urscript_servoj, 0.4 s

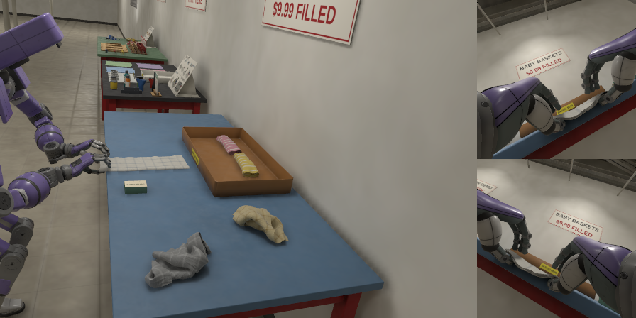R joints 42 41 -64 122 -78 -50 105, 465 -36 13, 83 31 -46, 46 9 88, 23, tips 15 28 124, 21 66 125, 4 67 125, -12 66 122. L joints 57 49 -81 123 -75 -62 113, 465 63 12, 83 -30 -47, -46 9 -88, 22, tips 15 -29 124, 21 -65 125, 4 -67 125, -12 -64 122. Torso joints 332. Base. Camera 445 -1549 694, 35 86 -37, 94 -32 12
servoj([0.7385, 0.7227, -1.1110, 2.1236, -1.3692, -0.8779, 1.8358]) # right
rq_move(193) # right
set_thumb([0.015, 0.028, 0.124]) # right
set_index([0.021, 0.066, 0.125]) # right
set_middle([0.004, 0.067, 0.125]) # right
set_ring([-0.012, 0.066, 0.122]) # right
servoj([1.0002, 0.8636, -1.4203, 2.1403, -1.3162, -1.0848, 1.9661]) # left
rq_move(197) # left
set_thumb([0.015, -0.029, 0.124]) # left
set_index([0.021, -0.065, 0.125]) # left
set_middle([0.004, -0.067, 0.125]) # left
set_ring([-0.012, -0.064, 0.122]) # left
set_torso([0.332])
set_base([0.000, 0.000, 0.0000])

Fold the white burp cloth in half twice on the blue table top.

servoj([0.7387, 0.7226, -1.1111, 2.1230, -1.3702, -0.8778, 1.8363]) # right
rq_move(208) # right
set_thumb([0.015, 0.033, 0.123]) # right
set_index([0.021, 0.062, 0.125]) # right
set_middle([0.004, 0.066, 0.125]) # right
set_ring([-0.012, 0.063, 0.122]) # right
servoj([0.9999, 0.8627, -1.4203, 2.1414, -1.3154, -1.0855, 1.9644]) # left
rq_move(194) # left
set_thumb([0.015, -0.028, 0.124]) # left
set_index([0.021, -0.066, 0.125]) # left
set_middle([0.004, -0.066, 0.125]) # left
set_ring([-0.012, -0.067, 0.122]) # left
